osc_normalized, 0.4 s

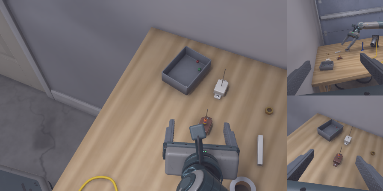R 729 -320 143, 44 64 -62, 83 -56 0, 108. L 518 239 357, 49 -85 -21, -87 -50 2, 128. Camera 489 -593 864, 21 48 -85, 88 -48 -6

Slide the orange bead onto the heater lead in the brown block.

[-0.169, 0.002, 0.127, -0.012, 0.003, 0.002, -1.00, -0.001, -0.002, 0.001, 0.000, 0.000, 0.000, -1.00]
